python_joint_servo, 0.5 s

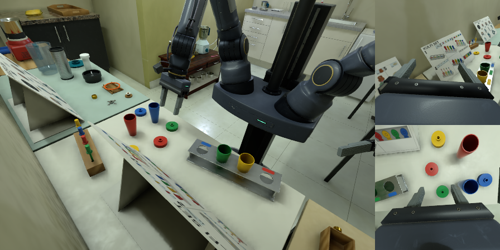R joints -12 23 -13 122 -39 22 33, 442 -213 930, 31 1 -95, 1 -100 -1, 68. L joints 51 16 -2 119 83 76 8, 435 340 1078, 82 -57 -7, -56 -75 -35, 110. Torso joints 533. Base. Camera 830 218 1329, -58 -50 -64, -68 73 5
right.servo_j([-0.209, 0.397, -0.220, 2.123, -0.688, 0.392, 0.568])
right.gripper.move(0.068)
left.servo_j([0.882, 0.280, -0.031, 2.085, 1.455, 1.322, 0.144])
left.gripper.move(0.110)
torso.move(0.533)
base.move(0.000, 0.000, 0.000)

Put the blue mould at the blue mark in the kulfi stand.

right.servo_j([-0.007, 0.363, -0.270, 2.073, -0.623, 0.376, 0.459])
